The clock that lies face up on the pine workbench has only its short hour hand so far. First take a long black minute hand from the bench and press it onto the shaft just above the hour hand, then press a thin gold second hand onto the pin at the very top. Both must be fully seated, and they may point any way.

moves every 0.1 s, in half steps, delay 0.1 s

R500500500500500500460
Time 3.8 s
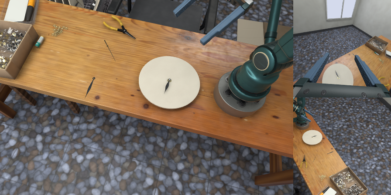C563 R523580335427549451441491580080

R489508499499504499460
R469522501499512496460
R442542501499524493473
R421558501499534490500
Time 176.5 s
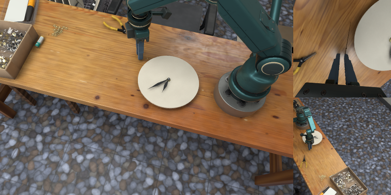C563 R496643366501600500524500403012

R496512498
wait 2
R500504500
R500502500
R500500500
R500498500
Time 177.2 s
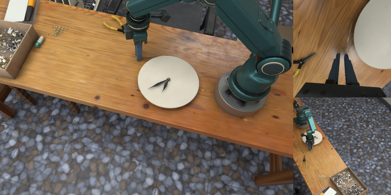C563 R496644365500600500521500402012

R500496500
R503492500
R513488499
R524486500
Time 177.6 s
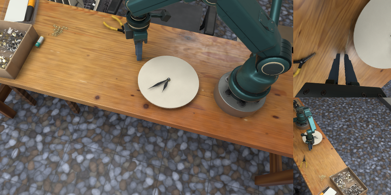C563 R496644365500600500521500402012

R538488498
R546494497
R537498499
R521498500
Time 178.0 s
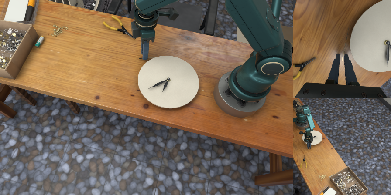C563 R502642365500600501521501402012

hold
hold
hold
R499504499499506499500
R500506497500510500500
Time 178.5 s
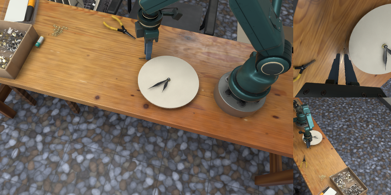C563 R504642365500600500521500402012

R499510496500512500500
R500512494500512500500
R500512497
R501512499
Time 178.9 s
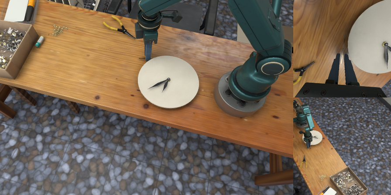C563 R504643365500600500515500401012

hold
hold
R500502500
hold
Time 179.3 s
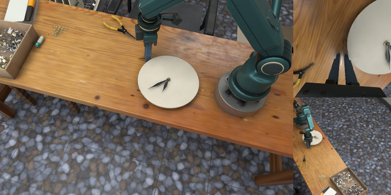C563 R504645364500600500513500401012

hold
hold
R500500500500500500495
hold
hold
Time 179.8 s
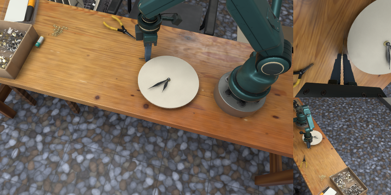C563 R504645364500600500513500401006

R500500500500500500497
hold
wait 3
R500484500
R501468499
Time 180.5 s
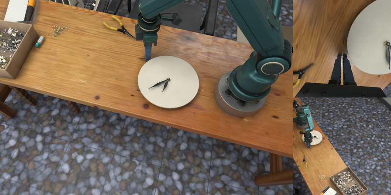C563 R504645364500600500513500401005

R506454489
R517454477
R532460452
R548470433
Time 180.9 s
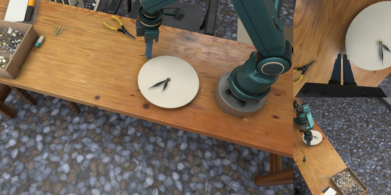C563 R505638362500600500513500401005

R557482417
R562492413
R554500422
R546506435
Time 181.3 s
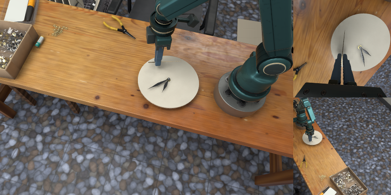C563 R513635351500600501513501401005

R537508448
R529510458
R520508471
hold
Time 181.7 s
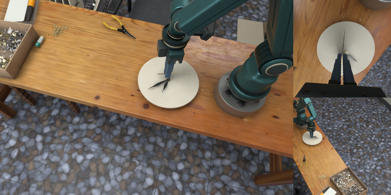C563 R520636341500600501513501401005

hold
hold
hold
R500504500
R497506500
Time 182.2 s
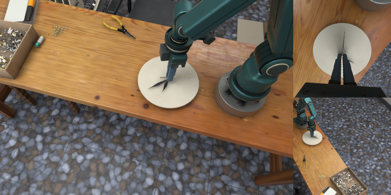C563 R521636339500600500513500401005

R499508499
R499508499
hold
hold
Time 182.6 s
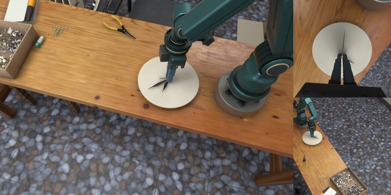C563 R521637339500600500513500401005

hold
hold
R499502501
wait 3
R500502500500500500510
R500502500500500500508
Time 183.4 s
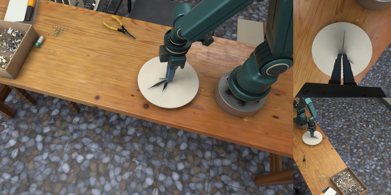C563 R521638339500600500513500401007

hold
hold
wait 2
R500492500
R500486497
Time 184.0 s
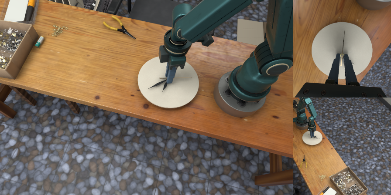C563 R521638339501600500513500401013

R500488492
R499496487
R501506489
R500510494
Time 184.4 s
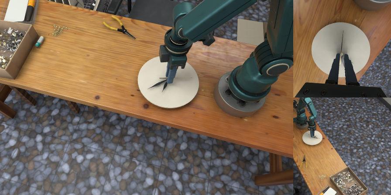C563 R521636338500600500513500401013

R500512497
R501514499
R501516499
R501516499
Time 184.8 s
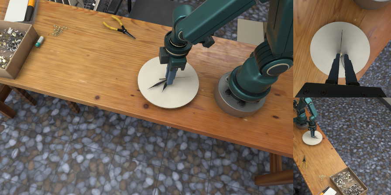C563 R521637338500600500513500401013

hold
R501516499
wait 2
R501508499
R501500499
R501490499
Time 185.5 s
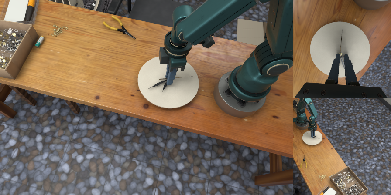C563 R521637338500600501513501401013

R501484499
R500484500
hold
hold
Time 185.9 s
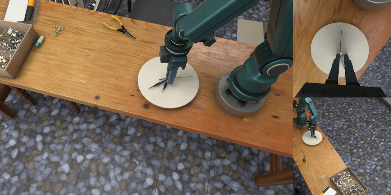C563 R521635337501600500513500401013

hold
hold
R497482500500500500527
R493464501
R489440502
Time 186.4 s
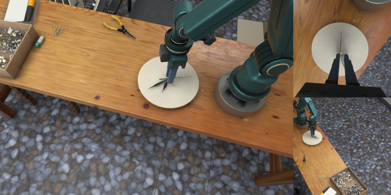C563 R521634337501600500513500401021

R486426502
R487426504
R489438502
R493462501
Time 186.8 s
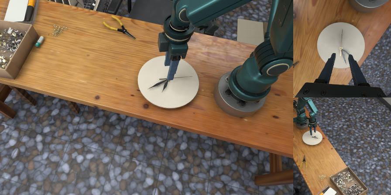C563 R519624338500600500513500401040

R497482500
hold
R500498500
hold
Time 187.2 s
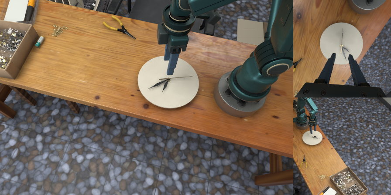C563 R518619338500600500513500401040

hold
hold
hold
hold
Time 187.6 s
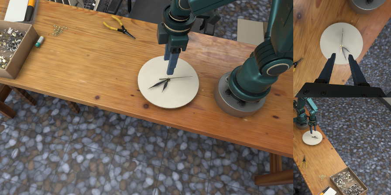C563 R518619338500600500513500401040

hold
hold
hold
hold
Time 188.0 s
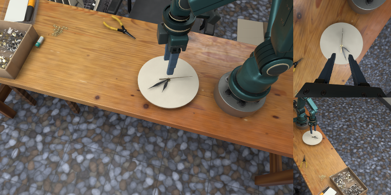C563 R518619338500600500513500401040

hold
hold
hold
hold
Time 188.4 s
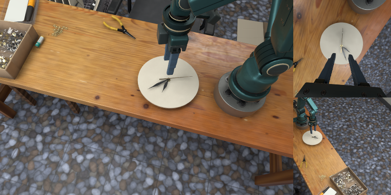C563 R518619338500600500513500401040

hold
hold
hold
hold
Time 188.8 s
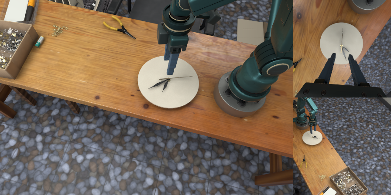C563 R518619338500600500513500401040

done
